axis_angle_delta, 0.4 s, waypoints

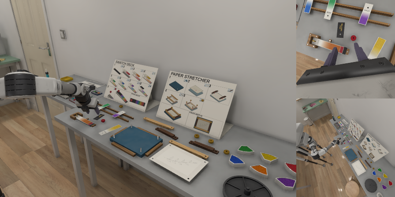R 711 25 91, 35 42 -84, 75 -66 -1, 52. Base. Camera 428 -1149 680, 44 80 -41, 87 -50 -3

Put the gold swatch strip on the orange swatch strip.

position: 2.4 -5.5 -1.0; rotation: -0.02 0.01 -1.00 26.7
